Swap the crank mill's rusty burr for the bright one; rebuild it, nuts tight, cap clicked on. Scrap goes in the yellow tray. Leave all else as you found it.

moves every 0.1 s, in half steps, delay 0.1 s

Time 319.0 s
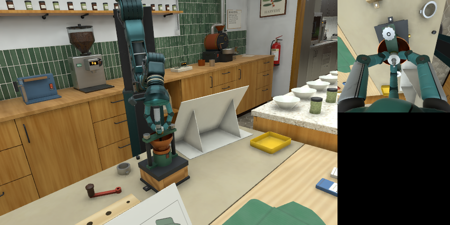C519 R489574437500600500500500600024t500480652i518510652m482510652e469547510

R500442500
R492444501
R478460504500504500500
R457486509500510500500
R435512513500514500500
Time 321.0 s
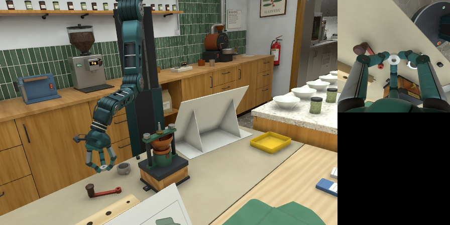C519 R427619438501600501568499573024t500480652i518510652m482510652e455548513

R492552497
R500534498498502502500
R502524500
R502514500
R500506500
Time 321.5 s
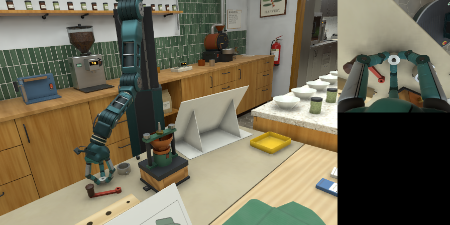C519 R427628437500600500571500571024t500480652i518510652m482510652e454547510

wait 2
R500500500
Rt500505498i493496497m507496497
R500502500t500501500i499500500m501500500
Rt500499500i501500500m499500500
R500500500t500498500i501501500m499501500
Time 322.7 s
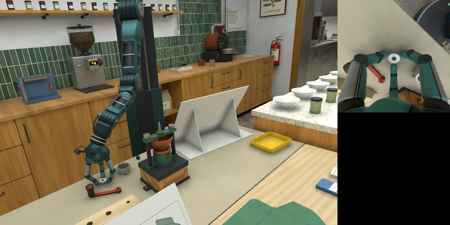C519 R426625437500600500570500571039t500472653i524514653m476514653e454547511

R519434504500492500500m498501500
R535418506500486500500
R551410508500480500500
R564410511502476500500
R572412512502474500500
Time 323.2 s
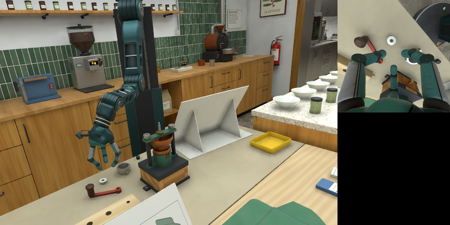C519 R438604439500600499559501581041t500471653i525515653m475514653e458549519

R576416512502474500500
R578418514502472498500
R580420513502470498500
R582422513502470498500
R584424513502470500500
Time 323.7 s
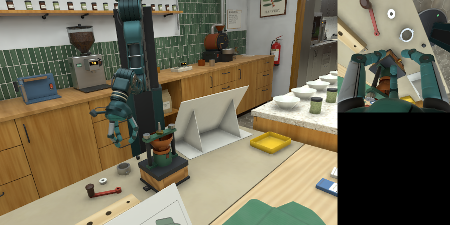C519 R456585443500600499539501592041t500471653i525515653m475515653e461550521

R588426510500470500500
R590432510500470498500
R593434508502472498500
R597442507502474500500
R603452505502474500500
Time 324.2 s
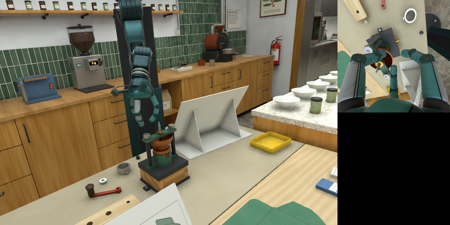C519 R482567446499600499512501599041t500471653i525515653m475515653e467548515

R601474505502476498500
R589500504502480498500
R567528503500484500500
R540550502500488500500
R520556502500492498500
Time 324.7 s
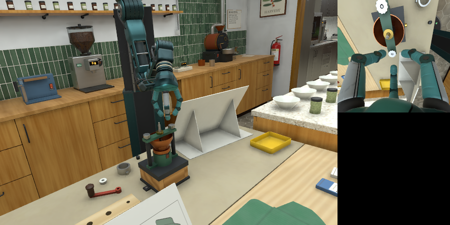C519 R499570446499600500498500600041t500471653i525515653m475515653e473547513

R506544501
R500530500
R500520498
R500514500
hold
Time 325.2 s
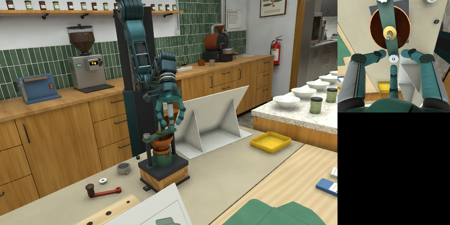C519 R500578446500600500496500600041t500471653i525515653m475515653e471548517

hold
R500500500
hold
Rt500505500i495497500m505497500
hold
Rt500505500
Rt500503499i496497498m504498498
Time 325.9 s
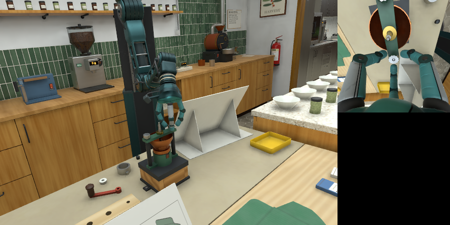C519 R500578446500600500496500600033t500475653i521512653m479512653e471548517

Rt500507497i491495496m508495496
R500498500t500501500i499500500m501500500
R501498494
R502498482t500500501i498499499m501500500
R493500477t500499501i501501501m499501501
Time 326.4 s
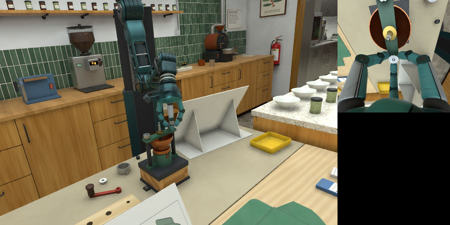C519 R500578446500600500496500600027t500478652i519511652m481511652e471548516

R482500480i501500500
R473500495t500499500
R471502513
R477502531m508496498
R488502538m511493497
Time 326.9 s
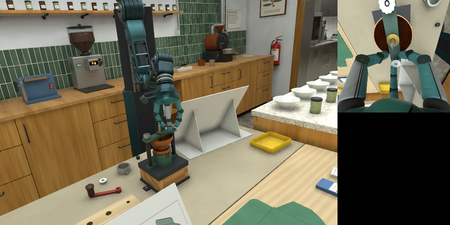C519 R497578444501600500496501600035t500477652i520511652m472516655e469549517

R504502534m512493496
R521502526m509495496
R534502514m501499500
R545502505t500505499m497502501
R548502497t500509498
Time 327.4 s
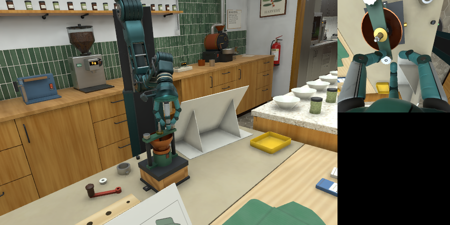C519 R500578449500600499497501600032t500469654i520511652m483510652e470549519

R539504488t500511497
R517502476t500509497
R498498464t500502499
R482498460t500498500i496498499
R473500459t500497501i492496498
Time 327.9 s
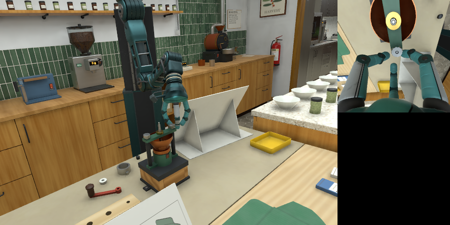C519 R504578446499600500497500600033t500480651i528516655m481511652e473547514

R471502473i488493497
R469500491i489494496
R469498513i496498498
R471498531i501501500
R477502543m505497498
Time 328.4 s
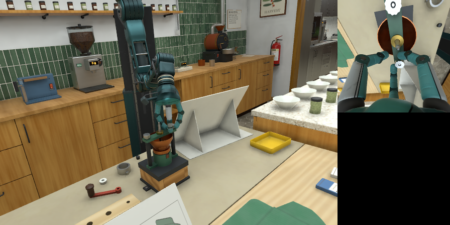C519 R498578443501600499497501600032t500478652i517510651m473516655e470548516

R484502542m510494497
R503500532i502501501m511494497
R521502524
R536502514m501500500
R547502505m498501501
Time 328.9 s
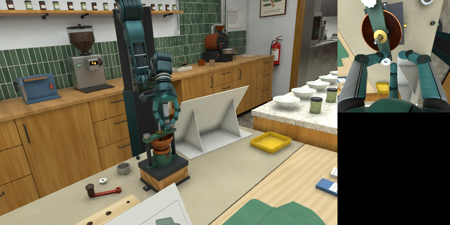C519 R497577450500600499497501600031t500471654i520511652m483510652e469549520

R550504496t500508498
R539504488t500511497
R517500476t500509497
R498498464t500502499
R482498460t500498501i497498499
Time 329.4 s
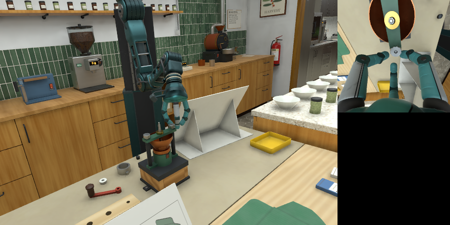C519 R505578447499600501497499600031t500480651i526515654m481511653e473548515

R473500459t500497501i493496498
R471502473i489493497
R469502491i489494496
R469500513i496498498
R471500529i501500500
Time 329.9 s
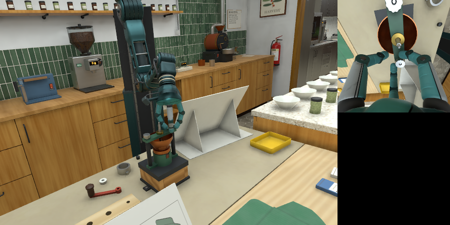C519 R498578441501600500496500600029t500477652i517510652m478513654e471548514

R474502541m505497498
R484502542m509495497
R502500534m511494496
R521502526m507496497
R536502514m501499500
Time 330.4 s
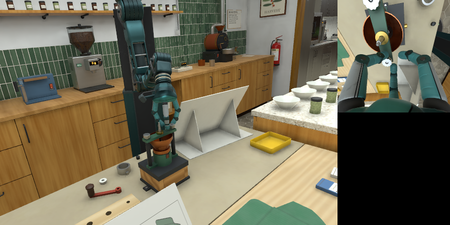C519 R496578450500600499497501600028t500475653i519511652m482511652e469549521

R547502505t500504499m498501501
R550504496t500508498
R537504488t500511497
R517500474t500509497
R498498464t500502499
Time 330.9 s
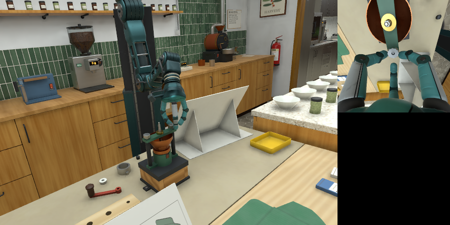C519 R505578448499600500496500600028t500479652i521512653m481511652e473548516

R484498460t500498500
R473500459t500497501i493496498
R471502471i489494497
R469502491i490494497
R469500513i496498499
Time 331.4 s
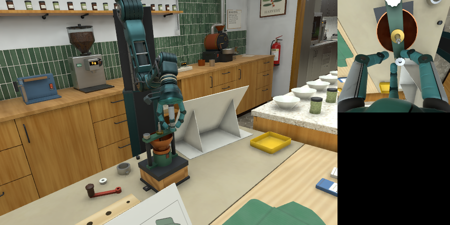C519 R499578441500600500496500600029t500478652i520511652m480511653e471547513

R471498531i501500500
R474502541
R484502542m509495497
R502502534m511494496
R523502524m507496498
